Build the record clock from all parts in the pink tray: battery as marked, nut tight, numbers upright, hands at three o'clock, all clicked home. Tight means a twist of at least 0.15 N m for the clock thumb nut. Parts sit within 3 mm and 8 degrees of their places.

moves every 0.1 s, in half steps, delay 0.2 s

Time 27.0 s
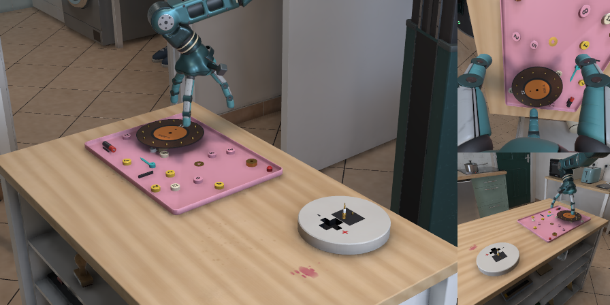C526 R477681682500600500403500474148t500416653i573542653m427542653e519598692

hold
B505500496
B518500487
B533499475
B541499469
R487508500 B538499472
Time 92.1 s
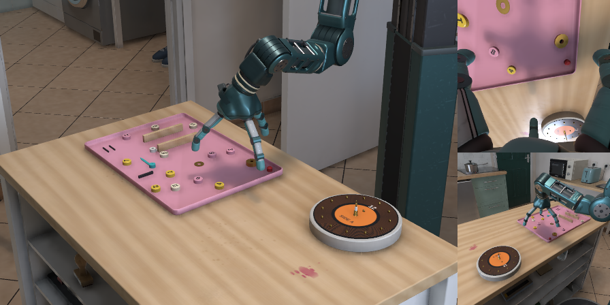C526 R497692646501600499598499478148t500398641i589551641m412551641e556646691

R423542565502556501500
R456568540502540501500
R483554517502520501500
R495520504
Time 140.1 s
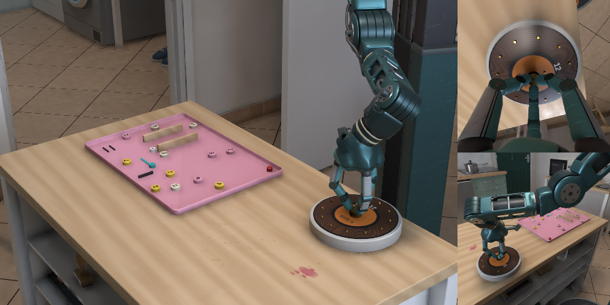C526 R562697589501600499592499461012t500485653i512507652m488507652e574624647

R499488504499382502500m499500501
R498494506499376502500i499500499
R498500503499374502500
R497504500499376502500
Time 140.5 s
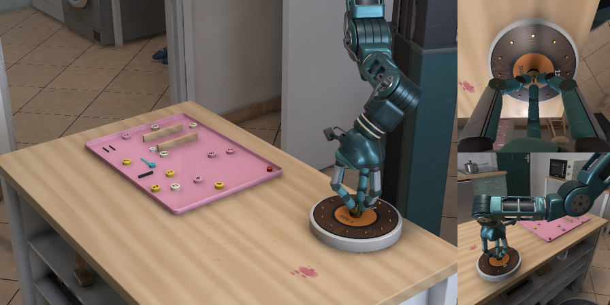C526 R562695590501600500595499533012t500486652i513507653m488507653e574635661

R498510499500380500500
R498514499499410502500
R497514500499492502500
R499514502500570500500
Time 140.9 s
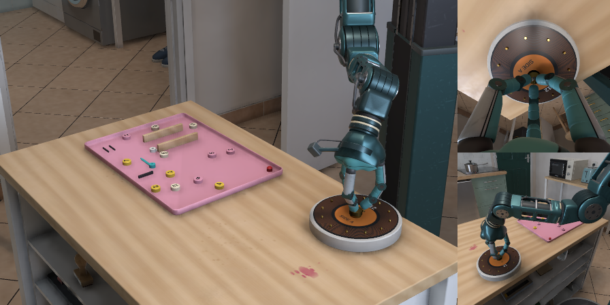C526 R562697590500600501543500590012t500486652i512507652m488507653e571641671

R499514502500614500500
R498514499502626501500
R498512499502630501500i501500501
R497512500502630501500
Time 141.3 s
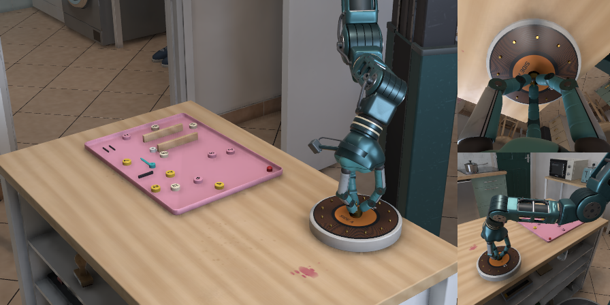C526 R562697590501600499582500557011t500486652i512507652m489506652e572638667

R499506502502630501500m498501501
R499498502503614502500
R499492502503536502500i501501502
R499486502503448502500t500501500m497501501
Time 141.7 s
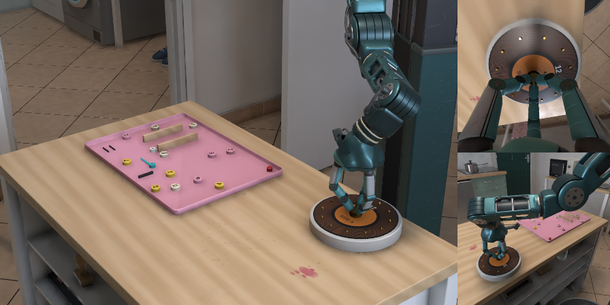C526 R562697590501600499594499465010t500485652i511506652m489506652e574624648

R499488504502394501500m499500500
R499490504499378502500i500500499
R498498506499374502500
R498502503500374500500m501500500
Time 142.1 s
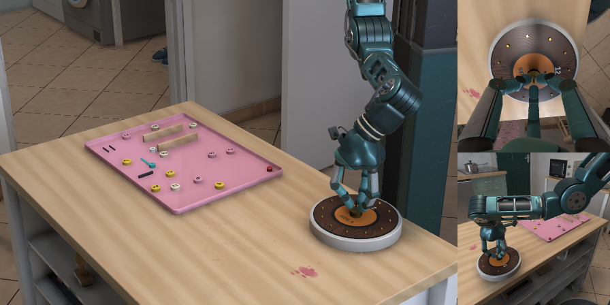C526 R562695590501600500598499520012t500486652i512507653m487507652e574633659

R498508499500378500500
R498512499498382499500
R497514500497440500500
R497514500499528502500
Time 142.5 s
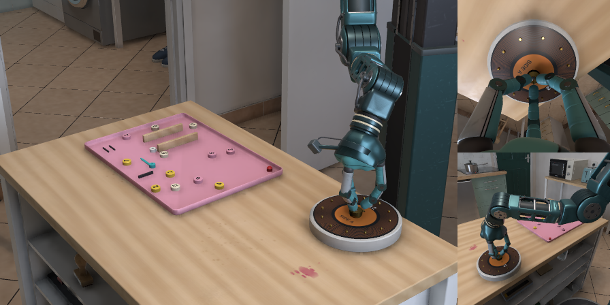C526 R562697590501600501549499587012t500486652i512507652m488507652e571640671

R502514501500594500500
R500514500502620501500
R500512500502628501500i500500501
R500512500502630501500
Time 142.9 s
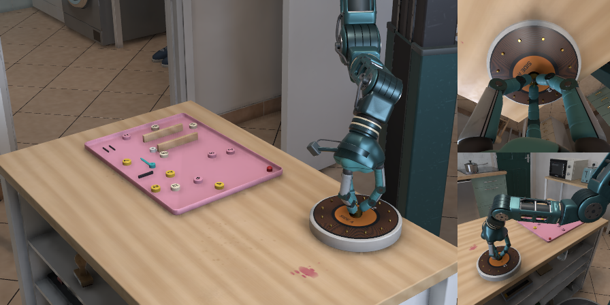C526 R562697590501600499574500567011t500486652i512507652m488507652e572639669

R500510500502630501500
R500504500502630501500i500500502m499501502
R500496500502586501500
R500490500502498501500m498501502
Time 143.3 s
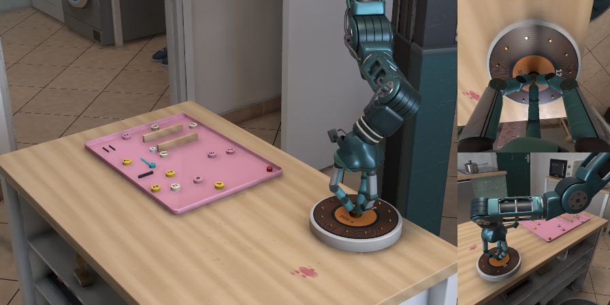C526 R562698590501600499599499485010t500486652i512507651m489506652e575630654

R499488502502422501500
R498490506502386501500m500500499
R498494506500376500500i500500499
R499498504500374500500
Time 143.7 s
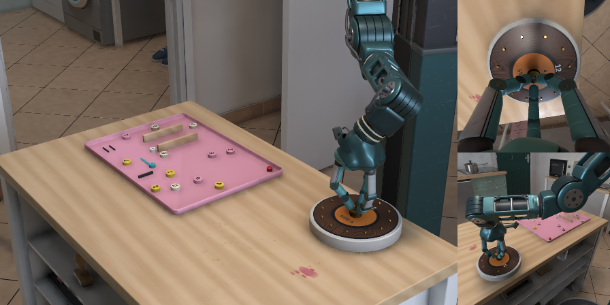C526 R562696590501600500600499506012t500486652i512507653m487507653e575632656

R497502500499376502500
R498508499499378502500
R498514499499398502500
R499516502497474500500
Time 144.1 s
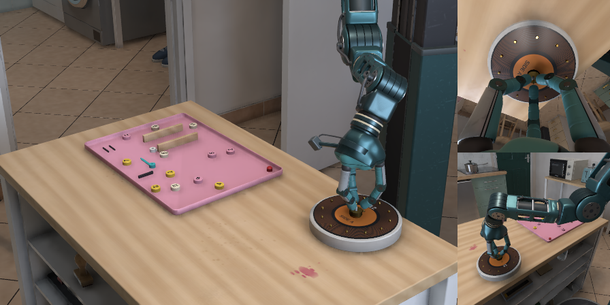C526 R562696590500600501559499581012t500486652i512507652m488507652e571640670

R499516502500558500500
R502514501501608498500
R500512500502624501500m500500501
R500512500502630501500
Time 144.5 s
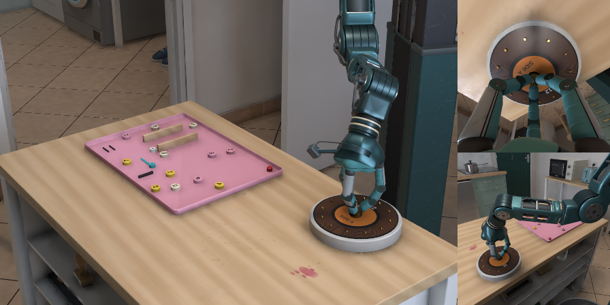C526 R562697590501600500572500569011t500486652i511506651m488507652e572639668

R500512500502630501500
R500506500502630501500i501501502
R499500502503624502500i502501502m498501502
R498494503503554502500
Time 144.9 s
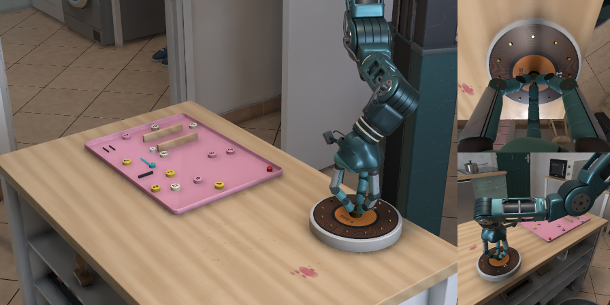C526 R562698590501600499599499488009t500486652i511506651m490506651e575628653

R498488503502464501500i503502502m497502502
R499488504502400501500m499501500
R499490504499380502500i500500499
R499496504499374502500i499500499m501500499
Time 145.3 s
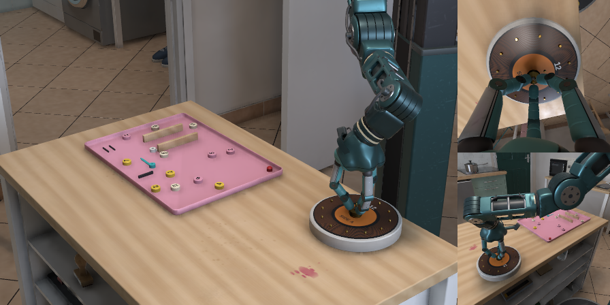C526 R562696589501600500600499493013t500486652i513507653m487507653e575630654

R499500502500374500500
R498506499500378500500
R498514499499382502500
R497514500499404502500
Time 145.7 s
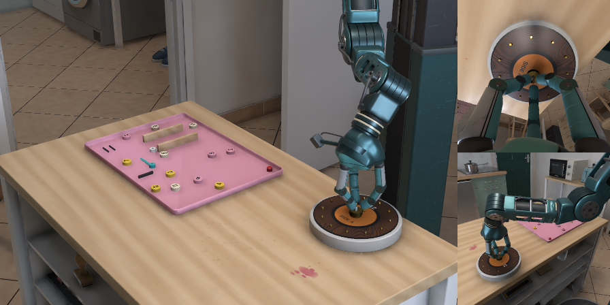C526 R562696590501600501569499573012t500486652i512507652m488507652e572639668

R497508500497448500500
hold
R499504502500498500500
hold
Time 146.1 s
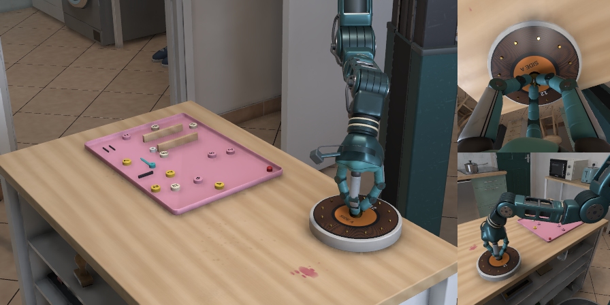C526 R562697590500600499531501595011t500486652i512507652m488507652e570641673

hold
R499508502503544500500i500500501
R499512502503588500500
R499514502502614501500m500500501
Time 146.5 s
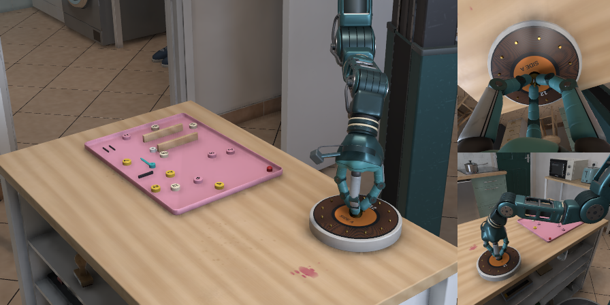C526 R561697590500600500540500592011t500486652i511507652m488507652e570641672

R502514501502622501500i502501501
R502514501502628501500
R500512500502630501500m499501501
R500508500502630501500i502501502
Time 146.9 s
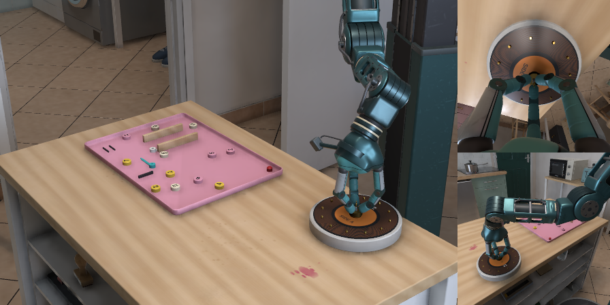C526 R561698590501600499594499534010t500486652i511506652m489506652e574635661

R499502502502626501500m498501502
R499494502503562502500i503502502m497502502
R499488502503470502500
R502488501502404501500i502501501m499501500
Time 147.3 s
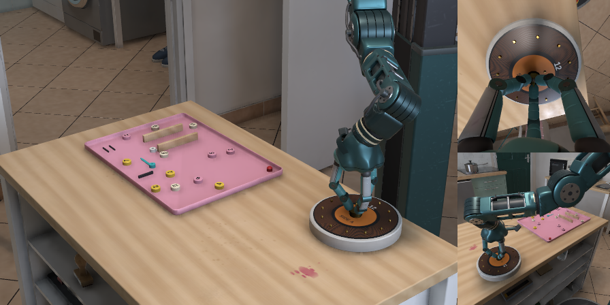C526 R561697590501600499592499461010t500486652i511506652m489506652e574625649

R501490506500382500500i499500500m500500499
R498494506500376500500m501499499
R498500503500374500500i499499499
R498506499499376502500
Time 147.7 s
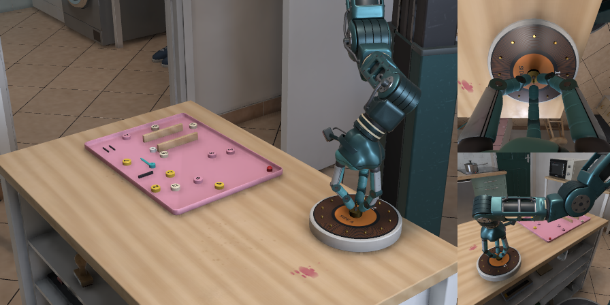C526 R562696590501600501597499524013t500486652i513508653m487507653e575632657

R498512499497380500500
R497514500497416500500
R497514500500500500500
R500512500500574500500
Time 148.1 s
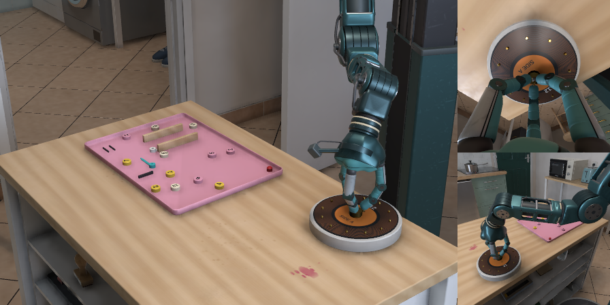C526 R561697590500600500542500591012t500486652i512507652m488507652e570641672

R502514501500612500500
R500514500502624501500
R500512500503630500500
R500512500502630501500m499500501
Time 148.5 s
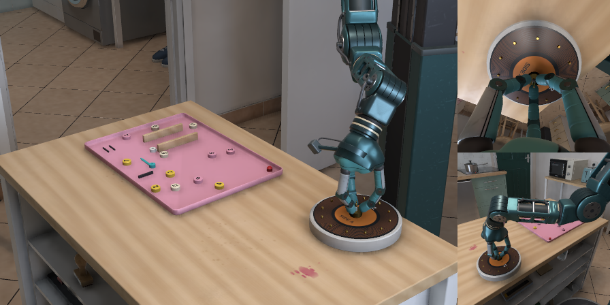C526 R561698590501600500588500548011t500486652i512507651m488507652e573637664

R500506500502630501500i501500502
R500498500503614502500m499501502
R500492500503538502500m498501502
R500488500500452503500
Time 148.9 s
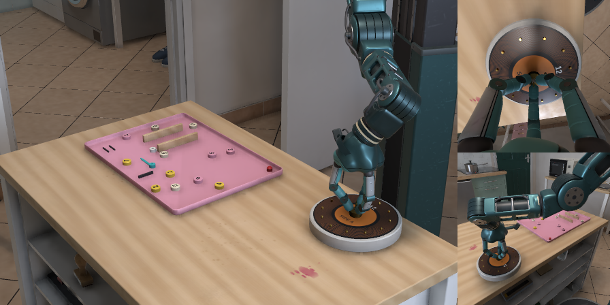C526 R561698590501600499594499465010t500486652i511506652m489506652e574624648

R499490504500398500500
R498490506500380500500i500500499m500500499
R498496506499376502500
R499500502499374502500
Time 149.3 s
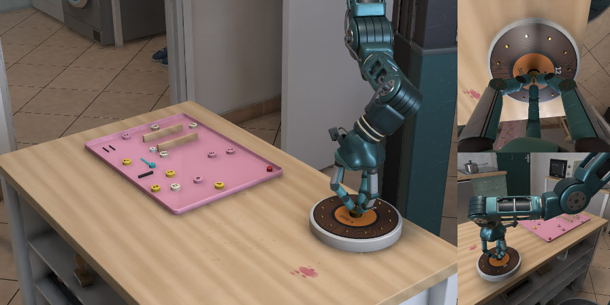C526 R562696589501600500600499507012t500486652i512507653m487507653e575630654

R498506499500376500500
R498512499500380500500
R497514500497432500500
R497514500497518500500
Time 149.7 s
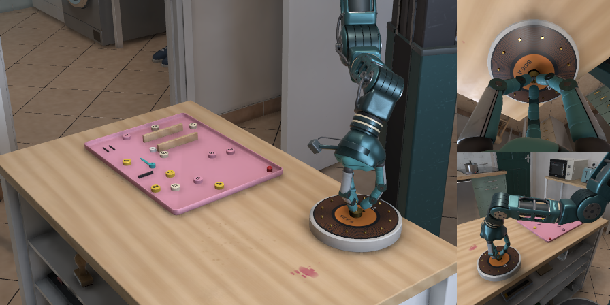C526 R562697590500600501550499586012t500486652i512507652m488507652e571640671

R502514501500584500500
R502514501502616501500
R502512501503626500500m500500501
R500512500503630500500
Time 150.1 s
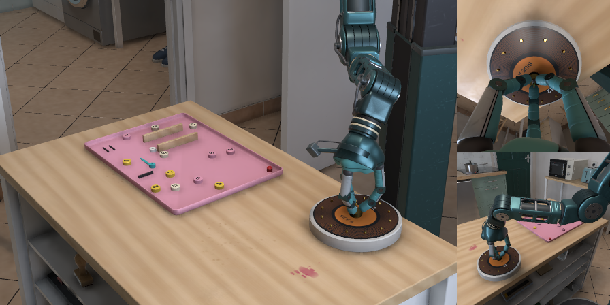C526 R561698590500600499571500571011t500486652i512507651m488507652e572640669

R500510500502630501500i501501502
R500504500502630501500
R499496502503602502500m498501502
R499492502503518502500
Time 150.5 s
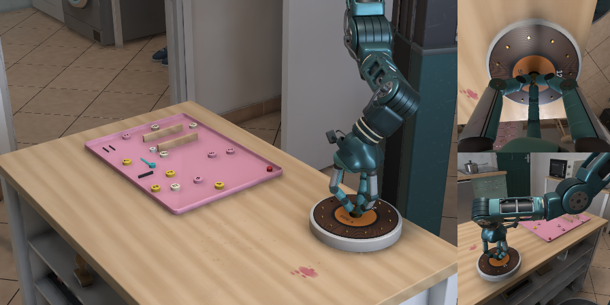C526 R562698590501600499598499478009t500486652i511506651m489506652e574627651

R500488500502438501500i503502502m498501502
R501490506500392500500i501500500m499500500
R499490504499380502500m500500499
R498498506499376502500
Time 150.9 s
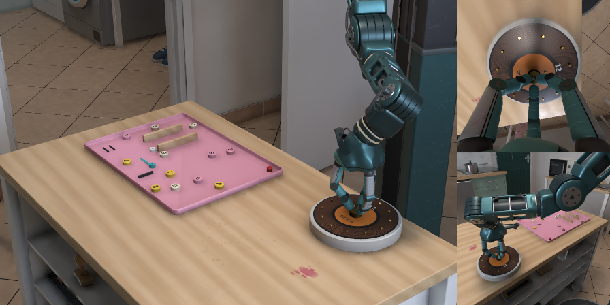C526 R562696589501600500600499500013t500486652i513507653m487507654e575631655

R497502500500374500500
R498508499500378500500
R498512499499384502500
R499514502499448502500
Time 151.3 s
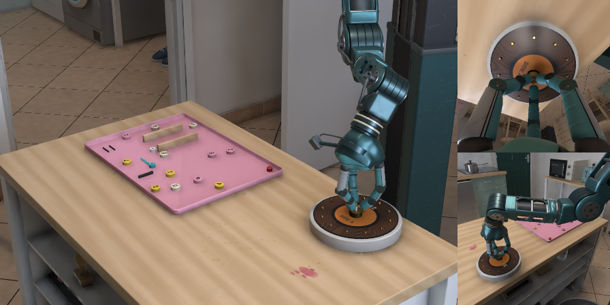C526 R562696590501600501564499577012t500486652i512507653m487507652e572639669

R499514502500532500500
R502514501500594500500
R502514501500618500500
R500514500502628501500
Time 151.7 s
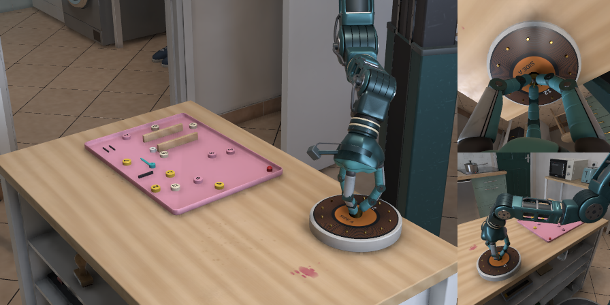C526 R561698590500600500566500575012t500486652i512507652m488507652e572639669

R501514498503630500500m500500501
R501510498502630501500
R500504500502630501500
R499496502503588502500
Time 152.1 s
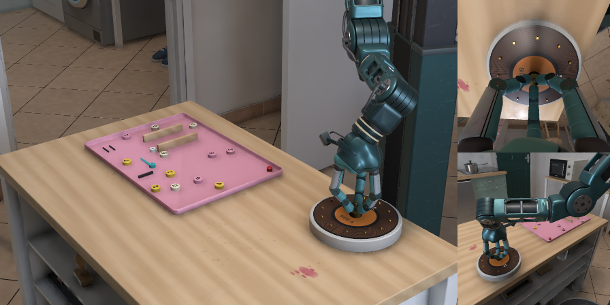C526 R561698590501600500600499508011t500486652i512507652m489507652e574633658

R499490502503502502500i502501502m498501502
R500486503502426501500
R500490507499388502500m499500500
R498494506499378502500i500500499
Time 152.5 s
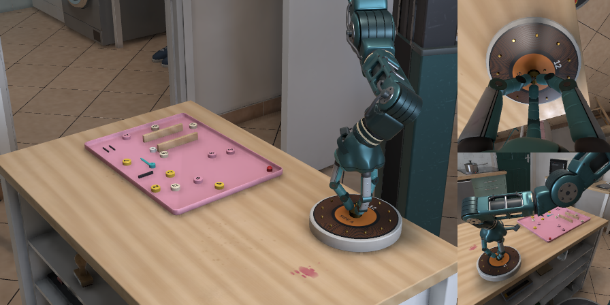C526 R562697589501600500597499474012t500486652i512507653m488507653e574625648

R498498503500374500500
R498502499500374500500
R498508499499378502500
R497514500499392502500
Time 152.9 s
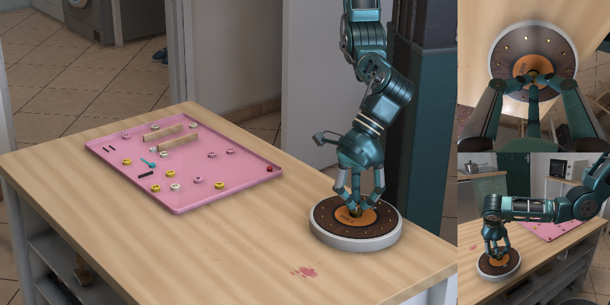C526 R562696590501600501583499556012t500486652i512507652m488507653e573636664

R497514500497464500500
R499514502498548499500
R500514500500602500500
R500514500502622501500i500500501
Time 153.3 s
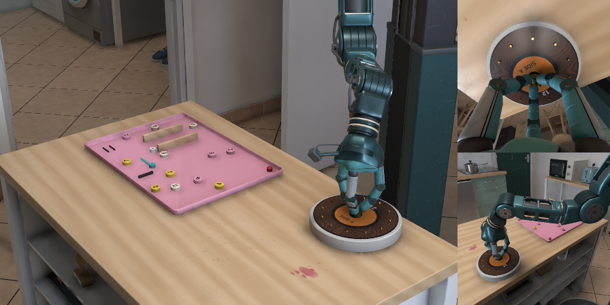C526 R561698590501600499554500584011t500486652i512507652m488507652e571640671

R500512500502628501500
R500512500503630500500
R500510500503630500500
R500506500503630502500
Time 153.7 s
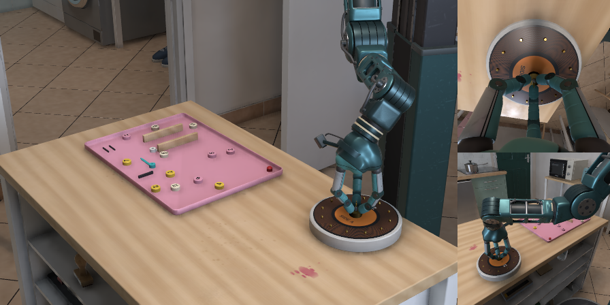C526 R561698590501600499599499514011t500486652i512507652m489507652e574633658

R499502502502600504500
R499502502503550502500i501501502m498501502
Ri502501502
R498502503502504501500
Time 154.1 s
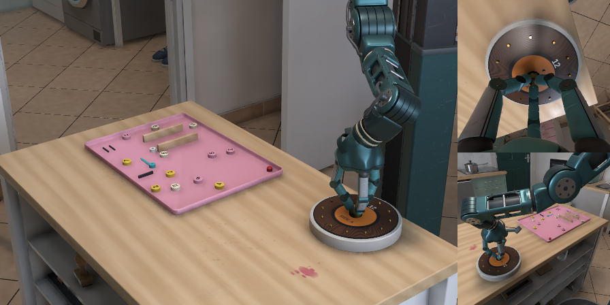C526 R562698590501600499588499452010t500486652i511506652m489506652e574622646

Rm497502502
Ri503502502
R499500502500476503500
R499492502500438503500i504502502
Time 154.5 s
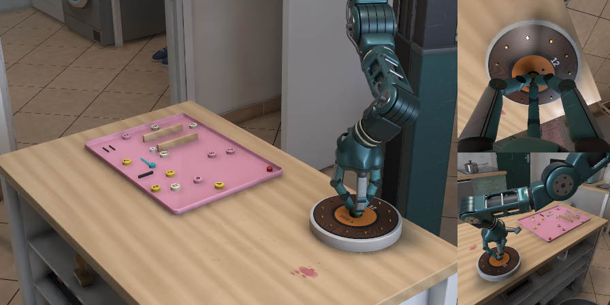C526 R562698590501600500587499450010t500486653i510506652m489506652e574620644

R500488503502408501500
R499490502502390501500i502501500m500500499
R498496503499378502500i499500499m501499499
R498500503499374502500
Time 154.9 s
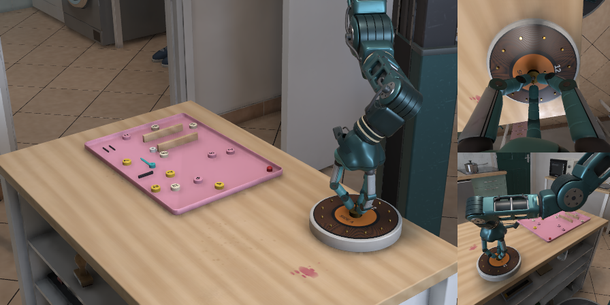C526 R562696590501600501600499504014t500486652i514508654m487508654e575631656

R498502503499376502500
R497506500500380500500i499499499
R497512500498392499500
R498514499497464500500
